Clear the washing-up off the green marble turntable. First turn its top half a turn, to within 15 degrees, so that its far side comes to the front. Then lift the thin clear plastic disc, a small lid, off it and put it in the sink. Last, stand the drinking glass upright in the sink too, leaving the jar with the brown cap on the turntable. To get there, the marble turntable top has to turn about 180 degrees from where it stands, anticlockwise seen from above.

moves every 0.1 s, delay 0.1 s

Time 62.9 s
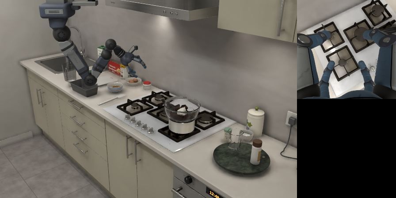C523 R488676769570571511462550422100t500442647i558500647m500558647r442500647e408688755

B545461483
B548458482
B551456482
B552455481
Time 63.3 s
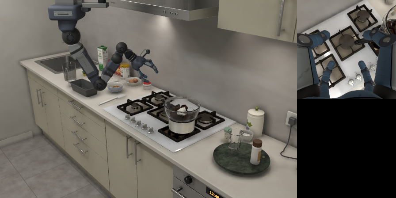C523 R508676743570571508458550424100t500442647i558500647m500558647r442500647e427688733

B553454480
B554453480
B555453480
B554453480
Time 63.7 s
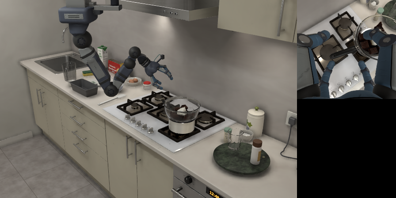C523 R527676716570571504454550427100t500442647i558500647m500558647r442500647e443688714

B553454480
B551455481
B549458482
B547460483
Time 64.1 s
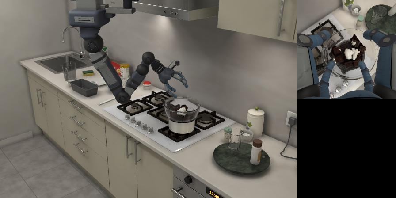C523 R546676685571571500450550429100t500442647i558500647m500558647r442500647e462688688

B544462484
B540465485
B536469487
B531473489
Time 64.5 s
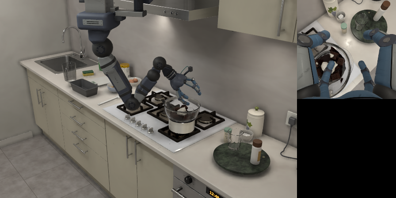C523 R560676659570571496446550432100t500442647i558500647m500558647r442500647e477688666

B527477490
B522482492
B517486494
B511491496
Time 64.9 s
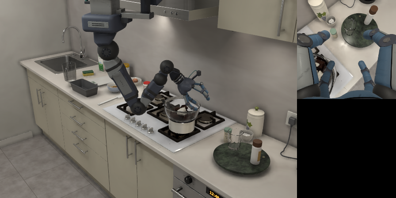C523 R568676643570571494444550434100t500442647i558500647m500558647r442500647e487688649

B505495498
hold
hold
hold
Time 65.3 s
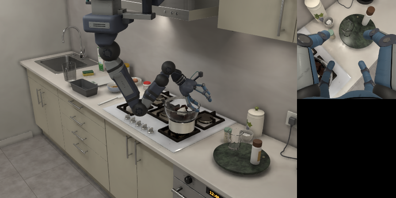C523 R569676641570571494444550434100t500442647i558500647m500558647r442500647e488688647

hold
R501501500t500499500r499500500
R504504500t500496500i504500500m500504500r496500500
R508508499t500492500i507500500m500507500r492500500
R514514498i507500500m500507500
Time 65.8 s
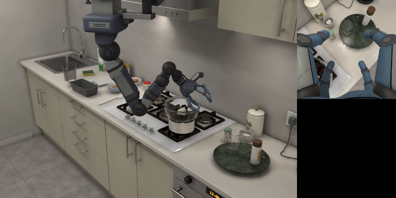C523 R570678641570571494444550434104t500440647i560500647m500560647r440500647e487688648

R521522497
R527529497
R531534497
R532537496
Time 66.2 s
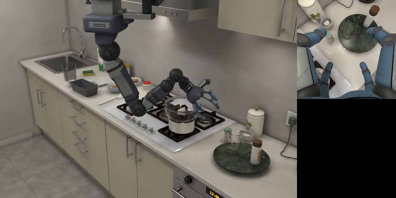C523 R582690640570571494444550434115t500434647i565500647m500565647r435500647e487688648

R532537496i501500500
R532537496500500498500
R532536496
R527533496500500498500
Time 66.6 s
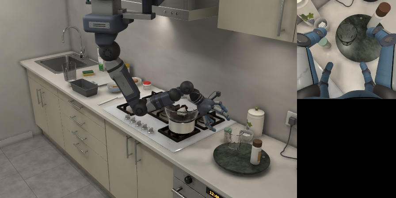C523 R594704638571571494444550434115t500434647i566500647m500565647r434500647e488687647

R523526497500500498500
R516519498500500498500
R510511498
R505505500
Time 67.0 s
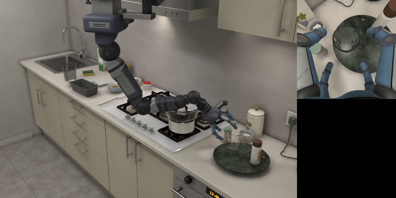C523 R603715637572569494445551434115t500434647i566500647m500565647r434500647e492685646

R502501500
hold
hold
R502503500
R506506499
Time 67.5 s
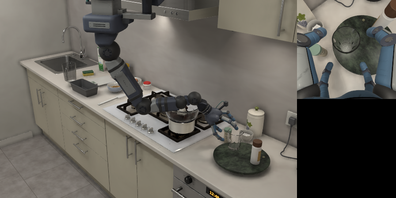C523 R604715637572569494446551434115t500434647i566500647m500565647r434500647e493685646

R511511499
R515515499
R516517499
R515517499
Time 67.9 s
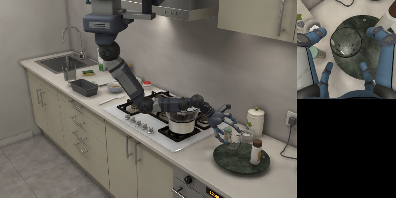C523 R608720636572569494446551434115t500434647i566500647m500565647r434500647e496683646

R512514499
R510511499
R507508499
R504504499
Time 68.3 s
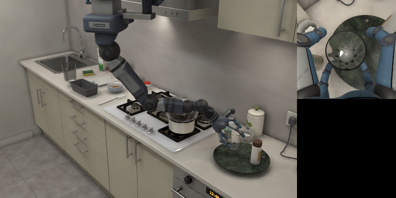C523 R614726636572569494446551434115t500434647i566500647m500565647r434500647e502679646

R501502500
hold
hold
Rt500502500i499500500m500499500r502500500
Rt500505500i496500500m500496500r505500500
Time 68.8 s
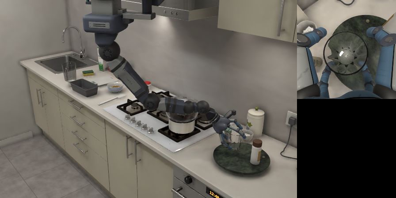C523 R615727636572569494446551434115t500434647i566500647m500565647r434500647e503678645

hold
Ri496500500m500496500r505500500
Rt500502500i496500500m500496500r505500500
Ri496500500m500496500r505500500
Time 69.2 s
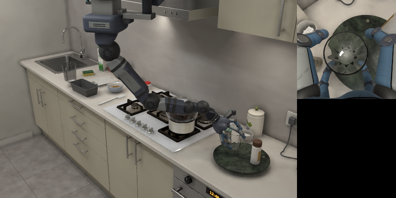C523 R615727636572569494446551434106t500439647i562500647m500562647r440500647e503678645

Rt500502500i496500500m500496500r505500500
Rt500503500i496500500m500496500r505500500
Rt500503500i495500500m500496500r505500500
Rt500503500m500496500r505500500
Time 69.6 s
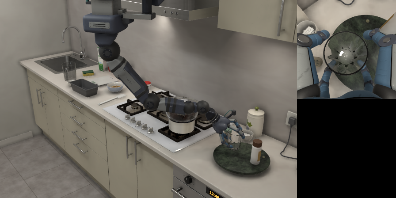C523 R615727636572569494446551434099t500442647i557500647m500557647r445500647e503678645

Rt500504500i495500500m500495500r505500500
Rt500505500i495500500m500495500r505500500
Rt500505500i495500500m500495500r505500500
Rt500501500i495500500m500495500r499500500
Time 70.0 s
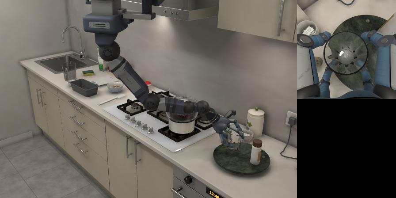C523 R615727636572569494446551434088t500447647i551500647m500551647r450500647e503678646

Rt500499500i495500500m500495500r499500500
Ri495500500m500499500
Ri495500500
Ri495500500
Rt500504500i494500499m500493499r506500500
Rt500509499i488500497m500487497r513500498
Rt500513499i483500496m500482497r518500497
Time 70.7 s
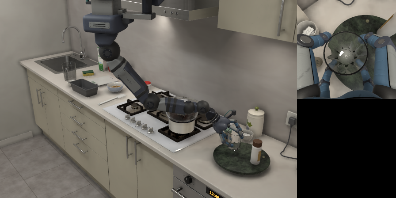C523 R615727636572569494446551434085t500447647i545500647m500548647r450500647e503678645

Rm500483497
Rt500510499r517500497
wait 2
R500499500
R500496500
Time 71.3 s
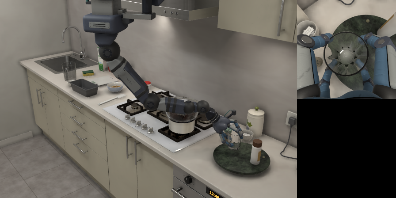C523 R615727636572569494445551434082t500450646i544501646m500547647r451500646e503678646

R499491500
R498485500
R493478500
R487471501t500508499i485498496m500482496r517501497
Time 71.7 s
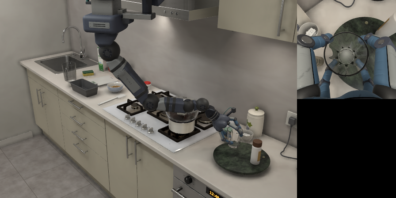C523 R614723636572569494446551434081t500450646i544501646m500547647r451500646e502679646

R481465502500500501500
R476461503
R472459503500501501500
R469458503
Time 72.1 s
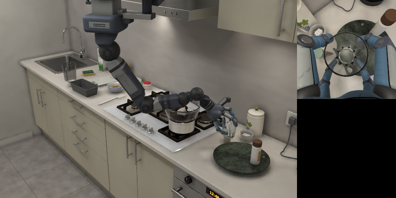C523 R604707637572570494445551434081t500451646i544501646m500547647r451500646e496683646

R469457503500500501500
R468458502
R467459502500500501500
R467460502r517502497
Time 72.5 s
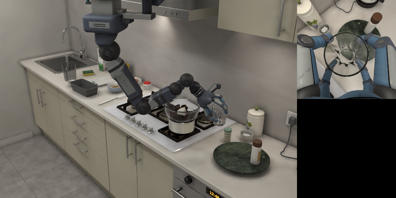C523 R590689638571570494444550434081t500451646i544501646m500547647r451500646e492685647

R471463501
R475469501
R482478500
R489487500
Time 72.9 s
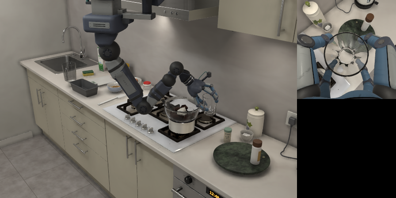C523 R578675639571570494444550434081t500451646i544501646m500547647r451501646e493685647

R495493500
hold
hold
hold
B499501500
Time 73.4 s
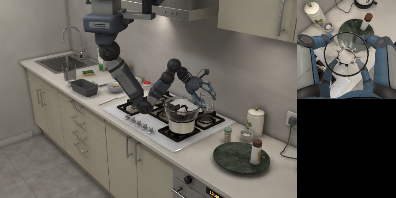C523 R576673639571571494444550434081t500451646i544501646m500547647r451501646e495684646

Ri485498497r517503497 B496503502
B493507503
B489511505
B485515507
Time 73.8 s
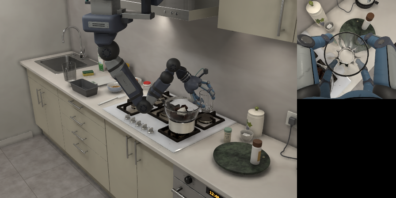C523 R575673642571571494444550434081t500451646i544501646m501548647r451501647e494684648

B481518508
B477521509
B474524511
B470527513
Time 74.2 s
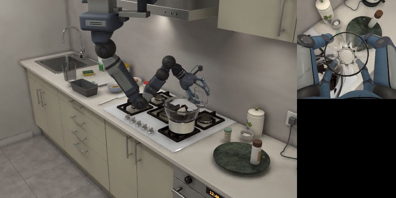C523 R569673656571571496446550432081t500451646i544501646m501548647r451501647e489684659

B467530515
B464533516
B462536517
B459539518
